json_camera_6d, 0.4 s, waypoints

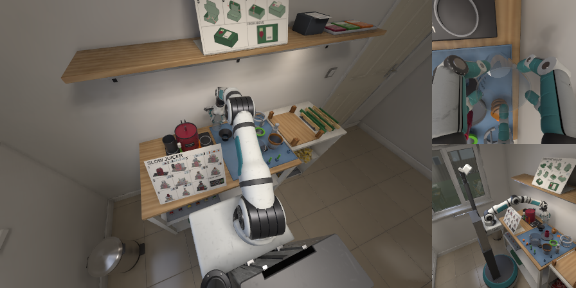R 10 -204 1117, -11 45 89, 61 -68 42, 78, tips 0 -47 146, 44 -15 146, 27 38 146, -28 38 146, -46 -15 146. Base. Head -20 52. Camera 912, 0 -61 -79
{"arm": {"position": [0.010, -0.204, 1.117], "rotation": [-0.786, -0.585, 0.200, 0.609, -0.675, 0.417], "gripper": 0.078, "thumb": [0.000, -0.047, 0.146], "index": [0.044, -0.015, 0.146], "middle": [0.027, 0.038, 0.146], "ring": [-0.028, 0.038, 0.146], "little": [-0.046, -0.015, 0.146]}, "base": [0.000, 0.000, 0.000], "head": [-0.349, 0.907]}

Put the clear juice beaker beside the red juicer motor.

{"arm": {"position": [-0.014, -0.190, 1.098], "rotation": [-0.927, -0.373, 0.052, 0.350, -0.801, 0.486], "gripper": 0.063, "thumb": [0.000, -0.034, 0.143], "index": [0.026, -0.007, 0.141], "middle": [0.016, 0.022, 0.141], "ring": [-0.016, 0.022, 0.141], "little": [-0.027, -0.008, 0.141]}, "base": [0.000, 0.000, 0.000], "head": [-0.348, 0.907]}
